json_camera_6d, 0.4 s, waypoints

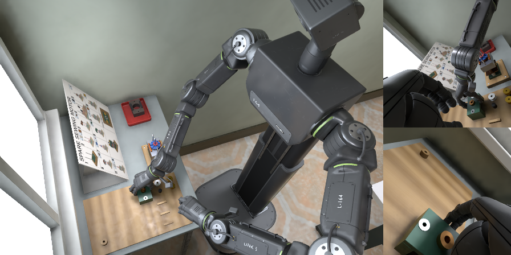R -201 262 1219, -8 55 83, -93 25 -25, 51, tips 13 8 105, 20 72 106, 5 72 105, -8 34 54, -18 33 48. L -12 269 980, -28 35 89, 66 74 -8, 19, tips 13 -23 105, 20 -55 106, 6 -55 105, -8 -34 55, -18 -33 50. Base. Camera 1220, 8 -55 -83
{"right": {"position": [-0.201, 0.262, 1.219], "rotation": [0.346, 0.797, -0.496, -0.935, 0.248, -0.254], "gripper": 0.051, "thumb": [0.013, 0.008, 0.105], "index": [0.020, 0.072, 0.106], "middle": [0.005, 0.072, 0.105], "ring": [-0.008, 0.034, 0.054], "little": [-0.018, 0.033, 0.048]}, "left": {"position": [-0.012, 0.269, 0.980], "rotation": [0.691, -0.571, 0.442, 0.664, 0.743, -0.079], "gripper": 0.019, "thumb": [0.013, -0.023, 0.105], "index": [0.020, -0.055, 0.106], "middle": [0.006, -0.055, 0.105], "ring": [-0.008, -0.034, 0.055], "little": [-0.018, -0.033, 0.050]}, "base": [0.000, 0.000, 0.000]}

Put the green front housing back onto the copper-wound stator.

{"right": {"position": [-0.200, 0.257, 1.210], "rotation": [0.346, 0.797, -0.495, -0.935, 0.248, -0.254], "gripper": 0.036, "thumb": [0.014, 0.031, 0.101], "index": [0.019, 0.061, 0.105], "middle": [0.005, 0.060, 0.103], "ring": [-0.008, 0.034, 0.051], "little": [-0.017, 0.033, 0.046]}, "left": {"position": [-0.012, 0.269, 0.980], "rotation": [0.691, -0.571, 0.442, 0.665, 0.743, -0.079], "gripper": 0.020, "thumb": [0.013, -0.023, 0.105], "index": [0.020, -0.055, 0.106], "middle": [0.006, -0.055, 0.105], "ring": [-0.008, -0.034, 0.055], "little": [-0.018, -0.032, 0.050]}, "base": [0.000, 0.000, 0.000]}
